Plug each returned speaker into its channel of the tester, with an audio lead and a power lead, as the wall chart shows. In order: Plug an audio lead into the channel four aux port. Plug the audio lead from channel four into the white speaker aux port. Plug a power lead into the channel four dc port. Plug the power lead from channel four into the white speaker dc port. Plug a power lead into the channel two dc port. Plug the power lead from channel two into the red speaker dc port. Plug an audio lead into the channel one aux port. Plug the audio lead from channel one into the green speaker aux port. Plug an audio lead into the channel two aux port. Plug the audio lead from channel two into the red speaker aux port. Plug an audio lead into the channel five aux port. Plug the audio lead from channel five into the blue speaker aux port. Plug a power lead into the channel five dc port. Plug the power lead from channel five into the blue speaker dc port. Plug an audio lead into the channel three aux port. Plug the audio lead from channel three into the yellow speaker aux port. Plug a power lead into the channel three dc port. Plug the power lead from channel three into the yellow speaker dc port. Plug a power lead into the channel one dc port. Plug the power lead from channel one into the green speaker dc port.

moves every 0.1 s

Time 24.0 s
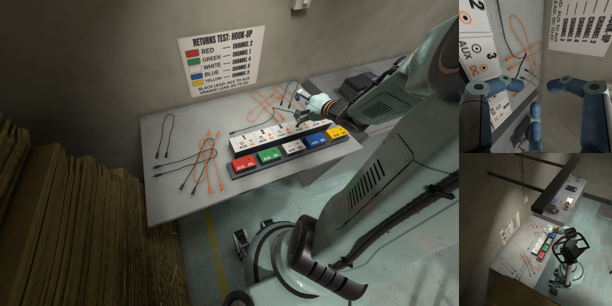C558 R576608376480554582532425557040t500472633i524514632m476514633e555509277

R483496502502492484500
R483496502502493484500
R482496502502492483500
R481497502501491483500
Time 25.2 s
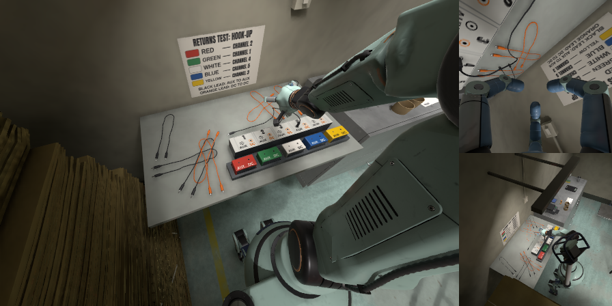C558 R551604379491563577449430550040t500472633i524514632m476514633e548507267

R480501502498489485500
R481501503498489485500
R481501503498489486500
R480502502497489486500
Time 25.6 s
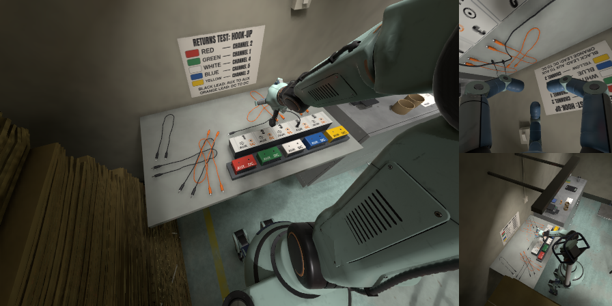C558 R544605380493566575430443544040t500472633i524514632m476514633e547507268

R480502502497488486500
R480503502497488486500
R480504503496488487500
R480505502496488487500
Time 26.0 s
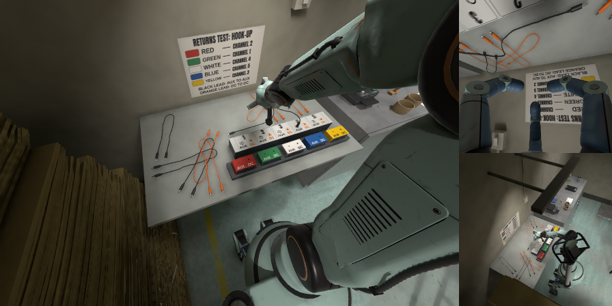C558 R535606381495572569412464530040t500472633i524514632m476514633e546508270

R481505502495488488500
R481505502494488488500
R481506502494487488500
R480507502494487488500
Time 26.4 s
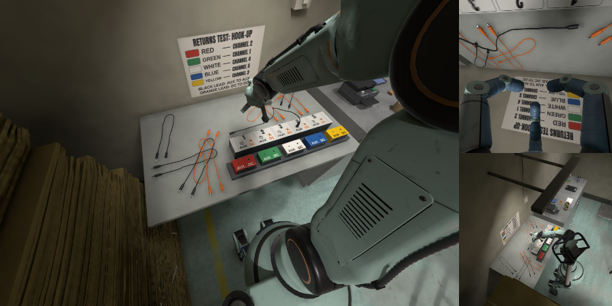C558 R527608382497578562403484515040t500472633i524514632m476514633e545509274

R481508502494487489500
R482509503493487490500
R483509503493486490500
R484509502493487491500
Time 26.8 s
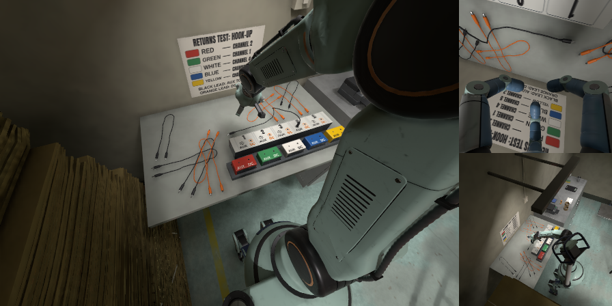C558 R520611382498584555400498499040t500472633i524514632m476514633e542511281

R490506501495492494500
hold
R500500500
hold
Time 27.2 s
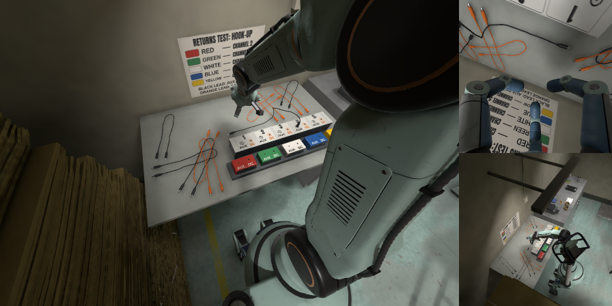C558 R517613383499587550401505489040t500472633i524514632m476514633e540512283

R499501500500499500500
R494506501497494497500
R489511502493489493500
R487514502491487492500
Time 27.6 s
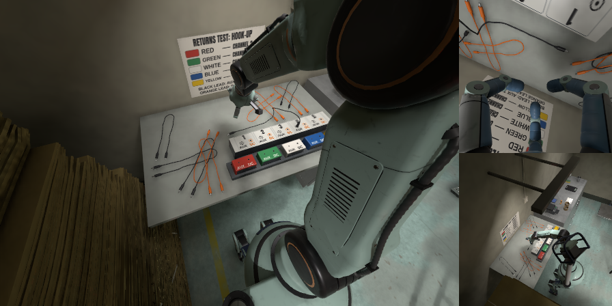C558 R514616383499589545402509480040t500472633i524514632m476514633e539514286

R488516502491487492500
R491517502490486493500
R494518502489486494500
R495520502489486494500
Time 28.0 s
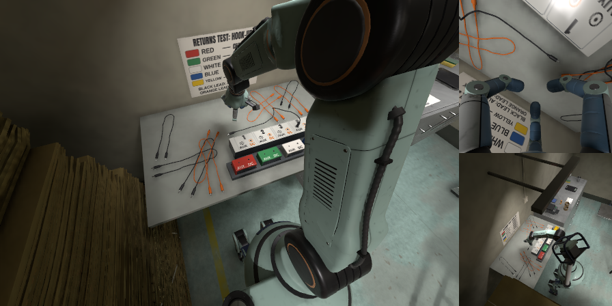C558 R510623383501595531410514459040t500472633i524514632m476514633e535519295

R495520501489486495500
R495520501489486496500
R496519502489486498500
R497519502489487499500
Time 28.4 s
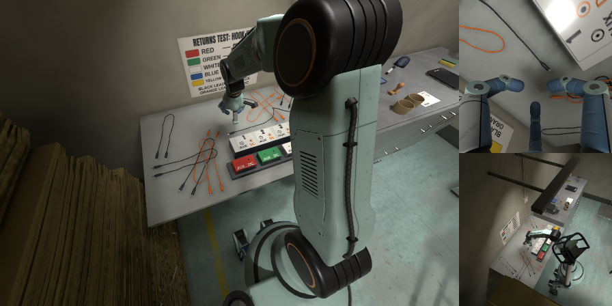C558 R508632384502599515422511439040t500472633i524514632m476514633e532526304

R497518501490487499500
R497516501491488500500
R498515501493490501500
R499516501496494501500
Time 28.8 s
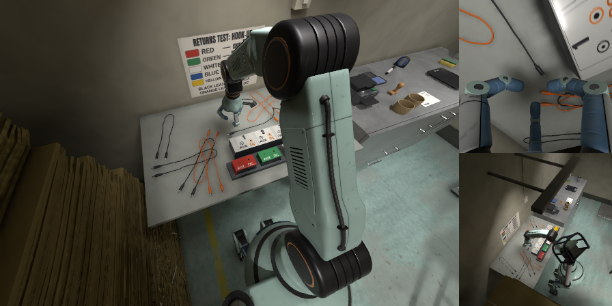C558 R507639384500600502434502425040t500472633i524514632m476514633e530533312

R499516500498498500500
R499511500
R500504500500500500500
hold
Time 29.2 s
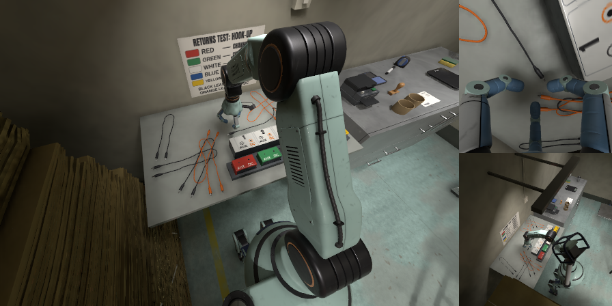C558 R506643384500600500435500424040t500472633i524514632m476514633e530535314

hold
R503507501t500507500i496498500m505498500
R506515502
R508521503m505498500
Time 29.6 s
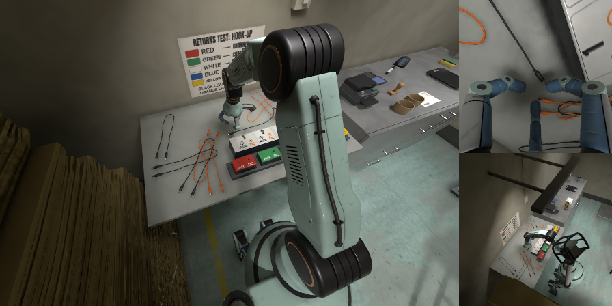C558 R508647384500600500435500424033t500477633i522513632m479512633e530537316

R509522503500501500500t500503500i496498500m504498500
R508522502t500498500i500499500m501499500
R506520502t500503497i493496496m507495495
R504518501t500501500i498499500m501499500
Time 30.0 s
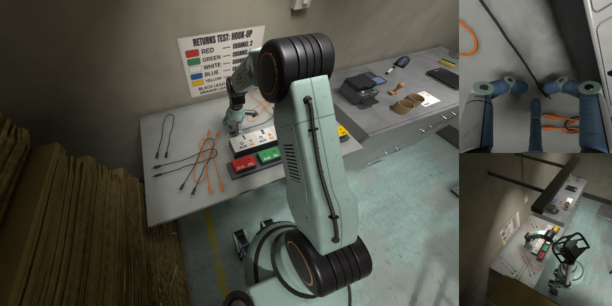C558 R511656385500600500435500424027t500478632i519511632m482510632e530541320

R502515501t500506496i491495495m509495494
R501512500t500500501i501500502m498501502
R501508500t500504498i494496497m506497497
R500504500t500498502i504502503m495503503
